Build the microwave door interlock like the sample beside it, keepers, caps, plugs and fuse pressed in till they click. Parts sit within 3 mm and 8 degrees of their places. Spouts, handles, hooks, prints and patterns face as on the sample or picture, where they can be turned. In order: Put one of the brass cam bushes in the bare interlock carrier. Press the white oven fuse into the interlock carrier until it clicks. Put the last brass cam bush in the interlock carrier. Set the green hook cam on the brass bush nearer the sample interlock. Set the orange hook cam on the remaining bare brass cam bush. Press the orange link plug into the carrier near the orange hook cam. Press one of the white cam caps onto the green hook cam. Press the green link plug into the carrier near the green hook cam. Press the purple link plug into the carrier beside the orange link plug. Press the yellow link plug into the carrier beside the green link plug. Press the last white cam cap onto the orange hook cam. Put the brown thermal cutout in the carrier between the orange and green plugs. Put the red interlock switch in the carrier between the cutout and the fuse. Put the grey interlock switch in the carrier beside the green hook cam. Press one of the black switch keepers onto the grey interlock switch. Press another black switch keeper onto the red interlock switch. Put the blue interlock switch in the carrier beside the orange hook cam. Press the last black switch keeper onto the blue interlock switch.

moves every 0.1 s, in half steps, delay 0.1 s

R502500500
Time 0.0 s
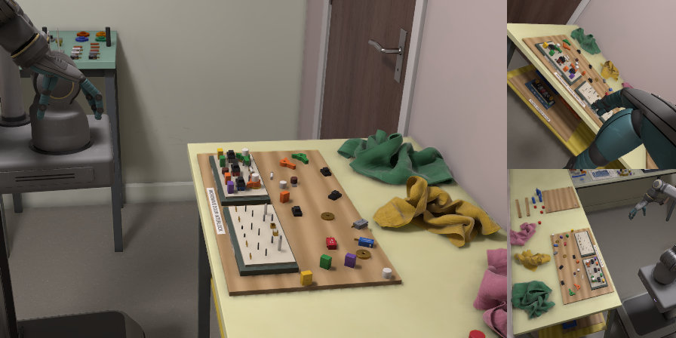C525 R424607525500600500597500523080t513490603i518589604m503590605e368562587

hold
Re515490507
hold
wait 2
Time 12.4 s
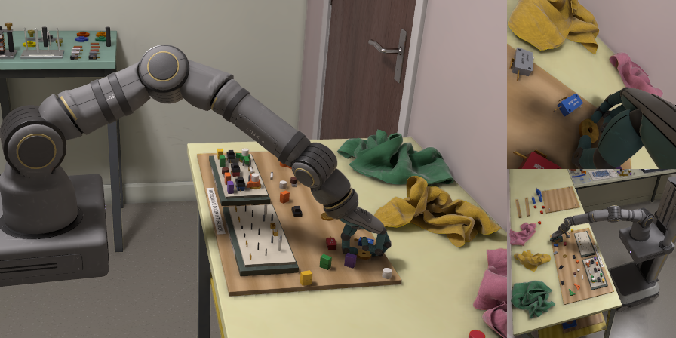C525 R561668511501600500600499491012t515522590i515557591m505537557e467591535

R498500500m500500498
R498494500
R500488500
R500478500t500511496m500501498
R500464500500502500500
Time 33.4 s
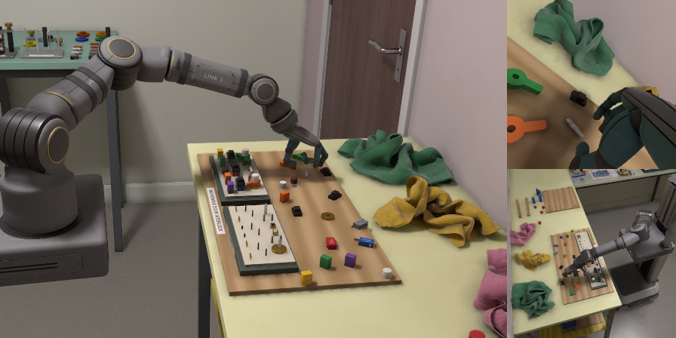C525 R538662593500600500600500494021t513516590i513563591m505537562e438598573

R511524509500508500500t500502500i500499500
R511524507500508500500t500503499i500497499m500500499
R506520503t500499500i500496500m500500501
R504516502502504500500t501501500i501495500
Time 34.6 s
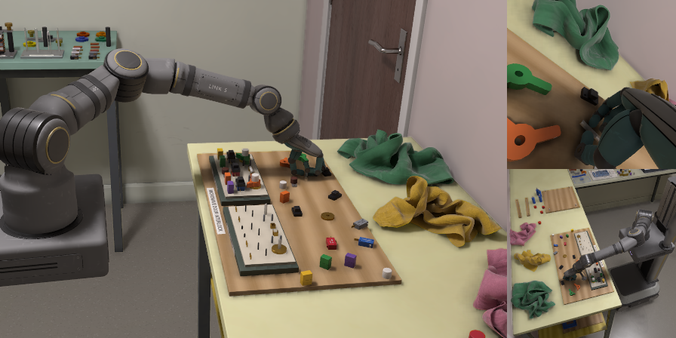C525 R540669595500600500599500488000t515530588i516546588m505537560e440604574

R500500498m500500502
R500502498i498507503
Ri499503501
Rt500498501
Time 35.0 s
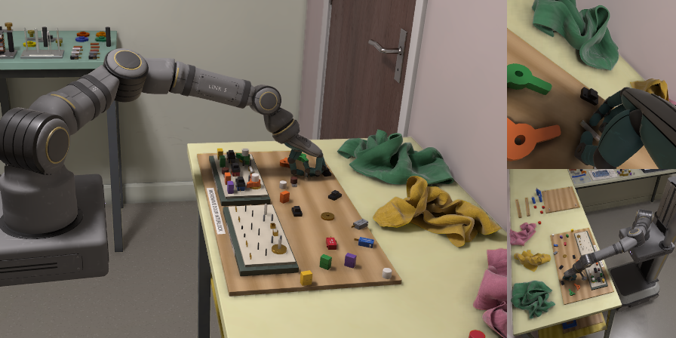C525 R540669595500600500599500488004t515527590i515552591m505537562e440604574

Ri500502502
Rt500497501
Ri499503502
Rt500502500i500499501
Rt500504500i500496501
hold
Rt500504500i500495500
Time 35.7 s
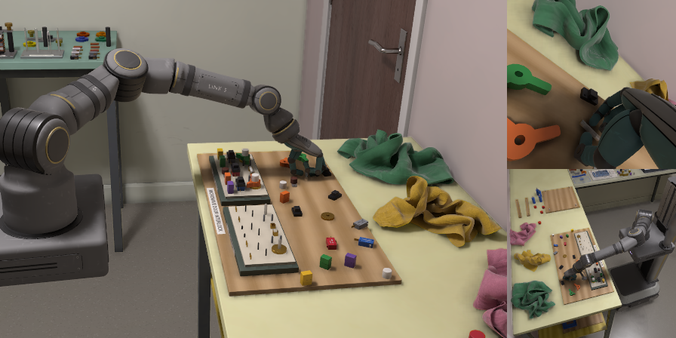C525 R540668595500600501599500488003t515528590i515551592m505537562e440604574

Ri501495500
Rt500503500i501495500
Rt500503500i501495500
Rt500499500i499500500
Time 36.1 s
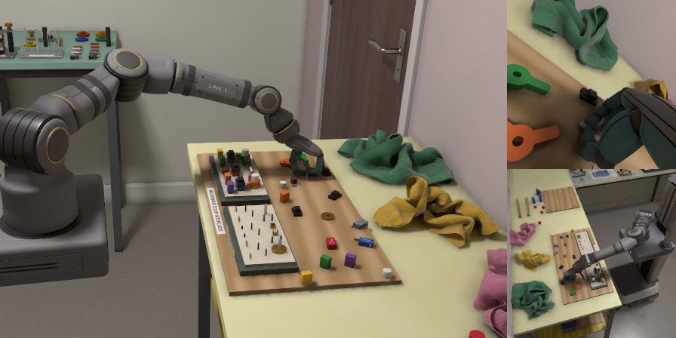C525 R540668595500600500599500488000t515531591i516547592m505537562e440604574

Rt500501499i500498499m500500499
Rt500502498m500500497
Ri500497499
Rm500500497
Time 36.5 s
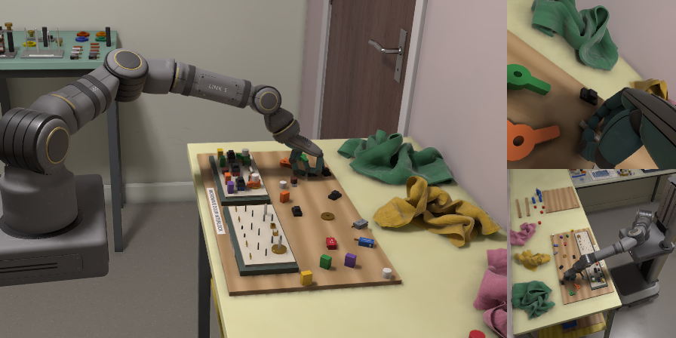C525 R540668595500600500599500488000t515532590i516546591m505537560e440604574

Rm500500497
hold
Rm500500498
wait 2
R498498498
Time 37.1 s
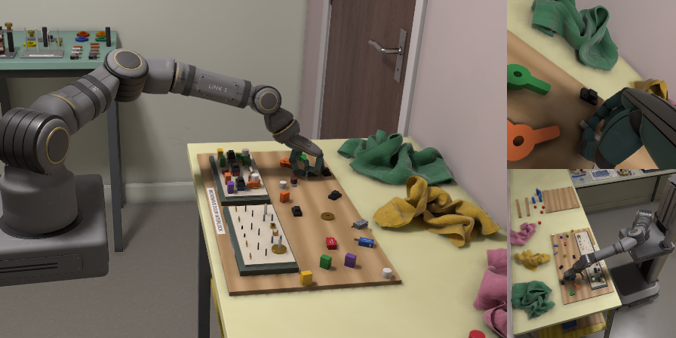C525 R540668595500600500599500488000t515532590i516546591m505537556e440604574

R498494498
R500486498
R502478498
R502464498500498500500
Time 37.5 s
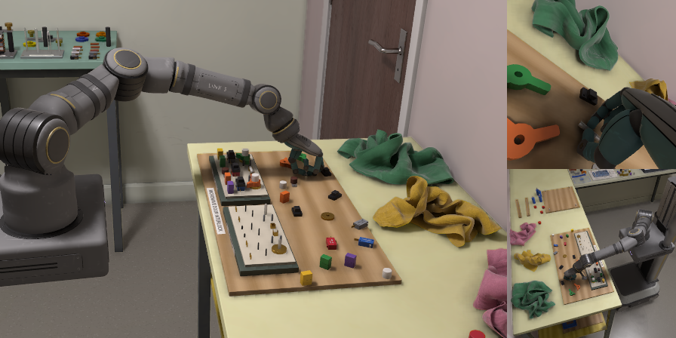C525 R540667595500600500599500488000t515532590i516546591m506537556e440603573

R499450494
R493436473500494500500
R484430445500492500500e473436491
R475440412500490500500
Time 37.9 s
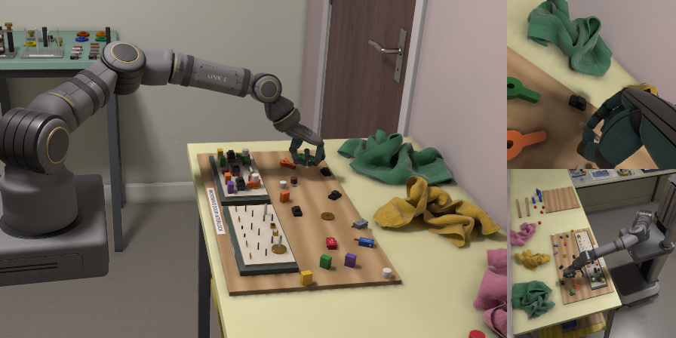C525 R539658592500600500600500491000t515532590i516546592m506537556e437595572

R469458389500490500500
R465478375500488500500
R463492371500488502500
R463498371498488502500
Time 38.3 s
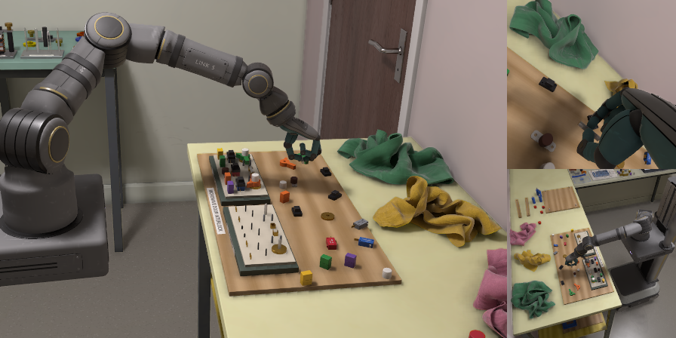C525 R534651573501600501600499498000t515532590i516546592m506537556e433579565

R463500371498490502500
R463500371498490500500
R463502369500490500500e504434399
R463504369500488500500
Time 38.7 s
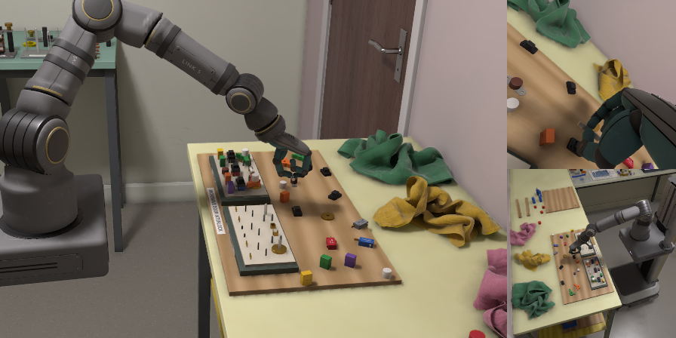C525 R527651551500600500600500504000t515532590i516546592m506537556e433565548

R465508373500488502500
R468516385498488500500
R472526402498488500500
R481538436498490500500t501502500i501497498
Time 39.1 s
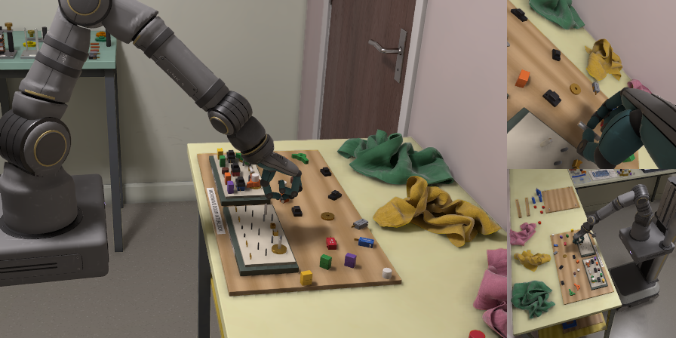C525 R521653529500600501599500511000t515532590i516546592m506537556e434558531

R490542465
R499532486
R500516496
hold
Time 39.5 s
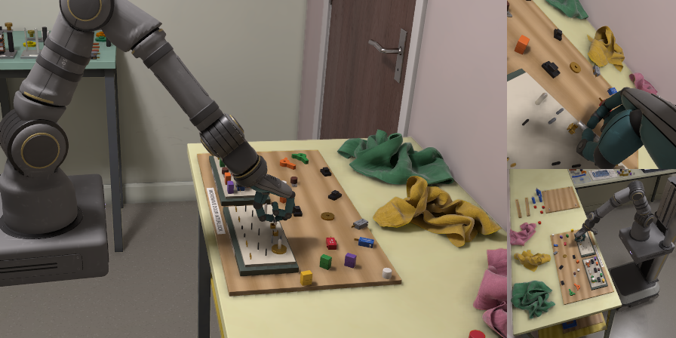C525 R519659523500600500599500514000t515532590i516546591m505537556e438559527

hold
hold
hold
hold
R502500500
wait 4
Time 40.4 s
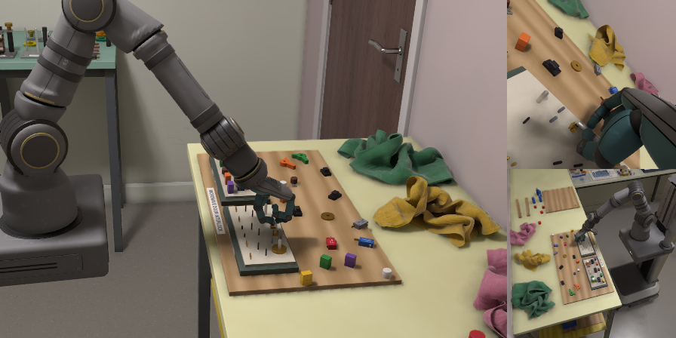C525 R519660523500600500599500514000t515532590i516546591m505537556e438559528

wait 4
R502504500500498500500
R502508498500496500500t500504498i501495497m500501499
R502510498t500505498i501494497m500501498
R500510498
R500510500m500500498
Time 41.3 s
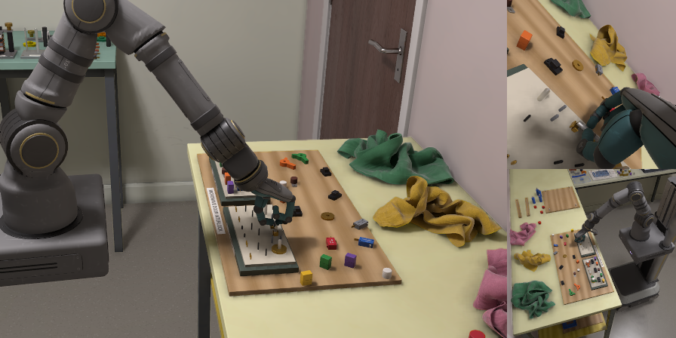C525 R520661523500600500599500516000t515532590i517545591m505538555e439560527

R500510500
R500506502
R499504506
R499504508
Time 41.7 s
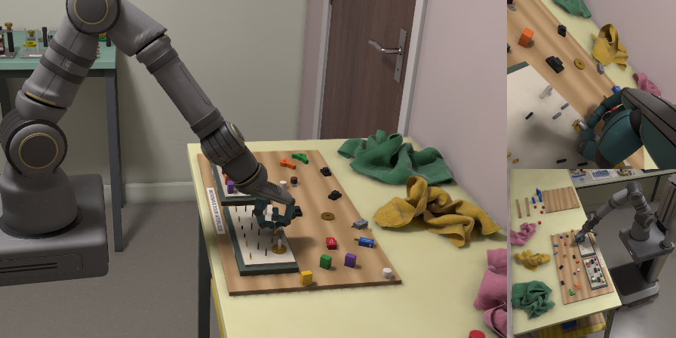C525 R519662523500600500599500516000t515532590i517545591m505537553e440560528

R499504510
hold
hold
hold
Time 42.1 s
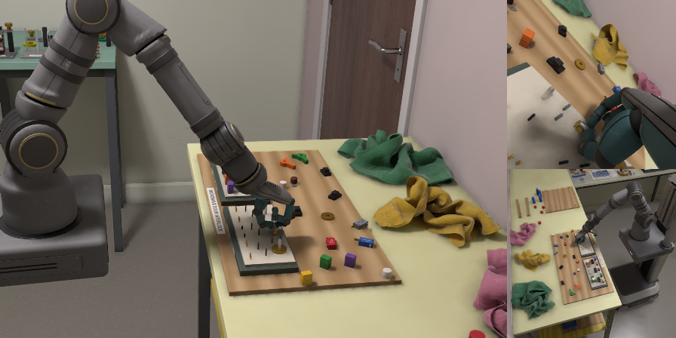C525 R519662523500600500599500516000t514532590i517545591m505537553e440560528

R500502500t501502499i500497498
R502500496500496500500t501500500i500499500
R501498494t500499500i500501500
R502494496t500498500i500502500
R500488496t500497500i500503500
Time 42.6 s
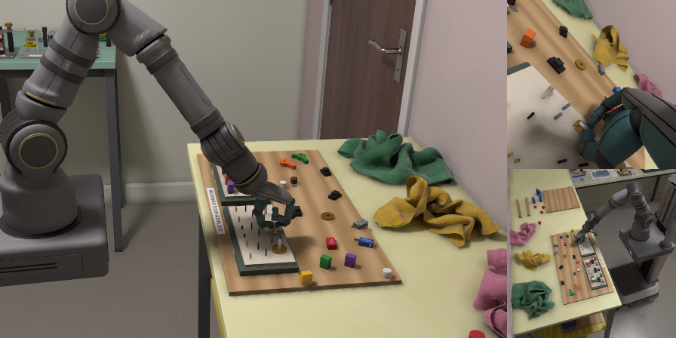C525 R519662523500600500598500517000t514531590i516547591m505537553e440560527

R500484498t500497500i500503500
R500486498i499504500m500499503
Rm500500505
Rm500500505
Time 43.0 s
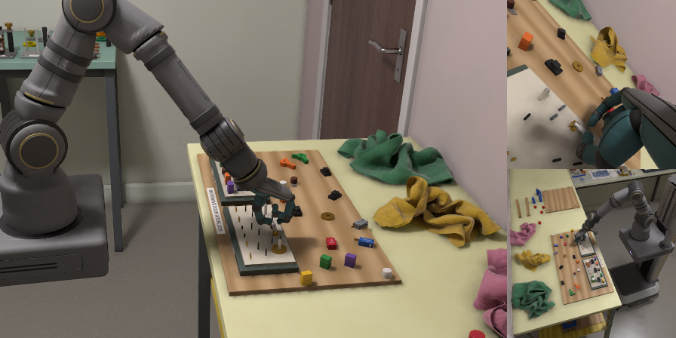C525 R519660522500600500598500517003t514528590i516551591m505537556e438559527

Rm500500505
Rm500500504
Rt501503500i500498500m500500504
Rt501505500i500495500
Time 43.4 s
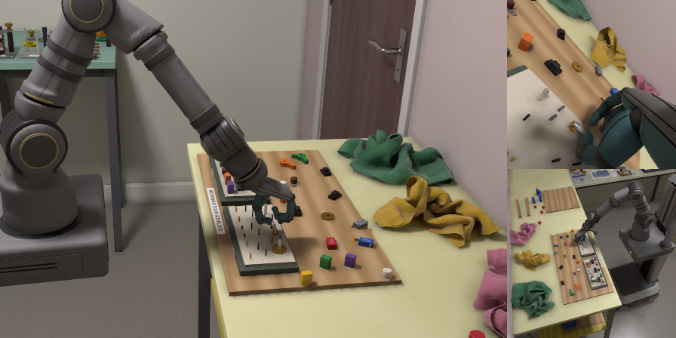C525 R519660522500600500598500517003t514528590i515551591m505537561e438559527

hold
Ri500495500
Rt500502501i501495500
Rt500502501
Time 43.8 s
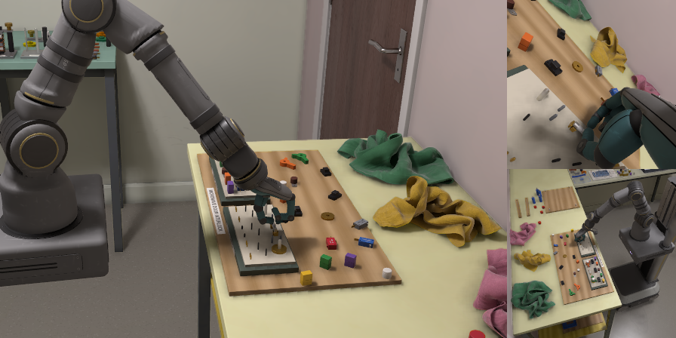C525 R519660522500600500598500517000t515533590i516545592m506537563e438559527

Rt499503500
R502504500t500500499i500499500
R502508500t500503498i500496498m500500499
R500512500t500502498i500497498m500500497
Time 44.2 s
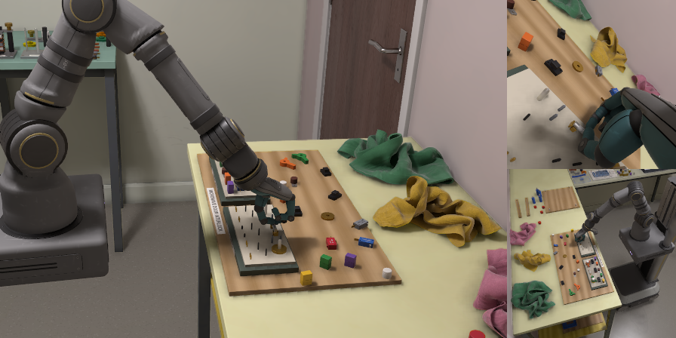C525 R519660523500600500598500517000t515533590i516543592m506537563e439560527

R500512500t500502499
R500514500m500500497
R500516500t501506498i501494498m500500497
R500518500500500502500t502510495i502491495
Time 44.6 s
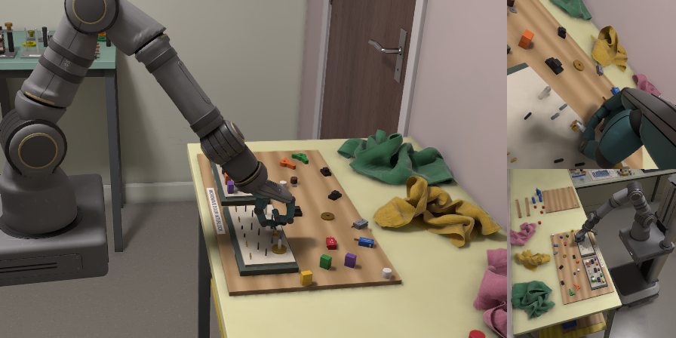C525 R520662523501600500598499517000t514534589i516542590m506537559e440560527

R500520500t502511495i502490495m500500497
R498522500i502490495
R500524500m500500497
hold
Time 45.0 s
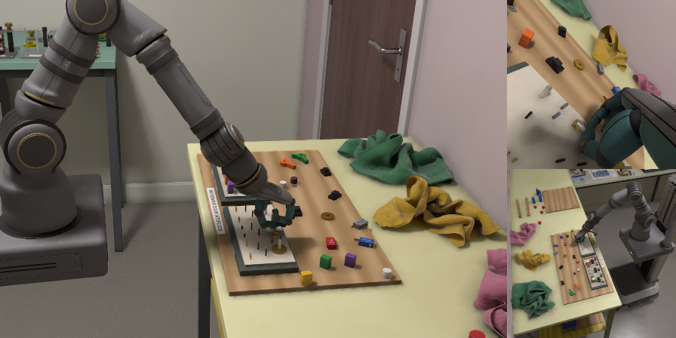C525 R520662523501600501599499517000t514534589i516542589m506537556e440560527

R500524500
Ri502490496m500501498
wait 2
R498500500t501509497i501492497
R502478504498498502500t501503500i500499500m500500503
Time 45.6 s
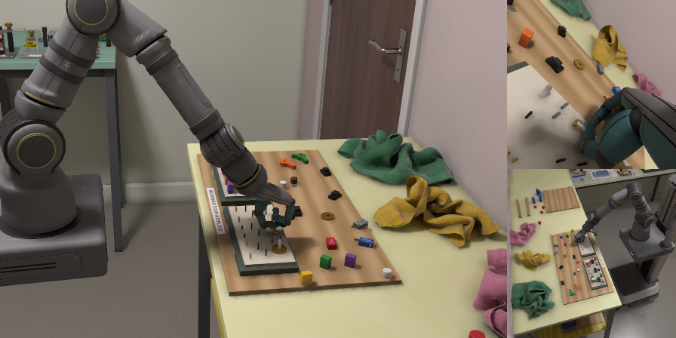C525 R519662522501600500599499517000t515534588i517542589m506538553e440560527

R520452516500490502500t500496502i499506502m500499505
R541432530500482500500t500493501i499509502m500498507
R565444548500472500500t500494501i499507501m499499507
R585468564498468500500e548534539
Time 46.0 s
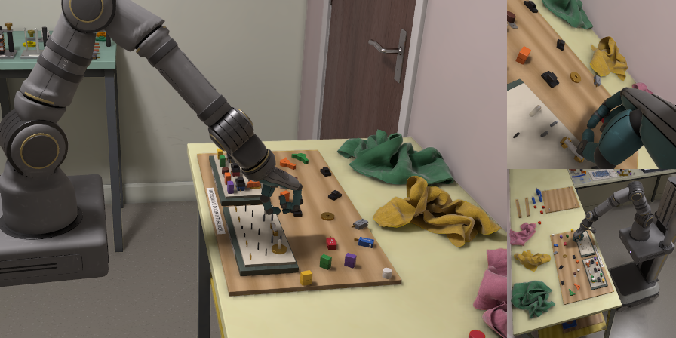C525 R525653527500600500596500526001t515529590i516550592m505536560e439560529

R598492573500466500500e568554541
R600508576500464500500m500500501
R587526568502464498500
R572540553502464498500
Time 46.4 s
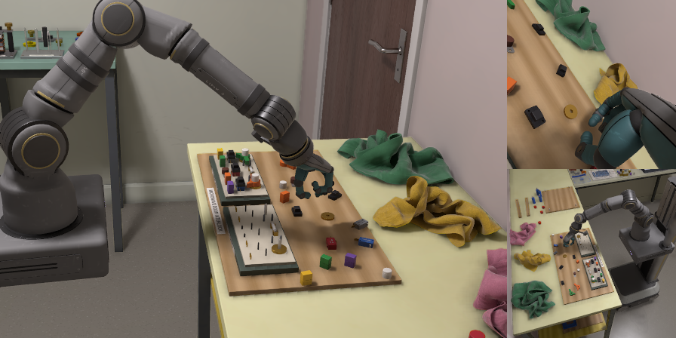C525 R542653540499600499589501546003t515528590i515551591m505536562e452571535

R548548533502464498500
R526546517502466498500
R511532507502476498500
hold
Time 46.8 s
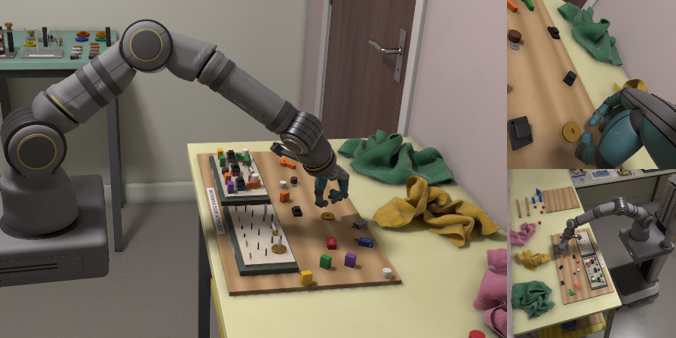C525 R548661545500600500577500563003t515528590i515551591m505536562e460579533

hold
hold
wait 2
R500502500t500497500i499503500
R498506502t499492500i498509500
